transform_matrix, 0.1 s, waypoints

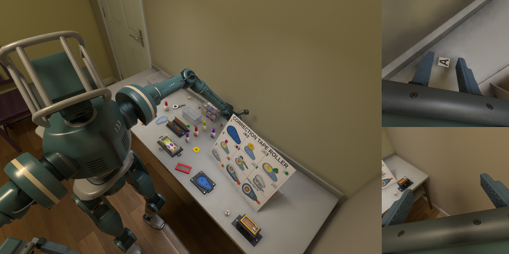R 398 -309 553, 83 38 -40, 49 -85 22, 110. L 395 693 51, 54 26 -80, 43 -90 0, 37. Base. Camera 617 -203 1020, -39 56 -73, 82 57 0
right matrix: 0.260 0.486 0.835 0.398 0.375 -0.847 0.376 -0.309 0.890 0.215 -0.402 0.553; gripper: 0.110
left matrix: 0.724 0.435 0.536 0.395 0.348 -0.900 0.261 0.693 0.596 -0.002 -0.803 0.051; gripper: 0.037
base: 0.000 0.000 0.000

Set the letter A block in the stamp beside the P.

left matrix: 0.722 0.442 0.533 0.396 0.353 -0.897 0.266 0.692 0.595 -0.004 -0.804 0.042
base: 0.001 0.000 0.000
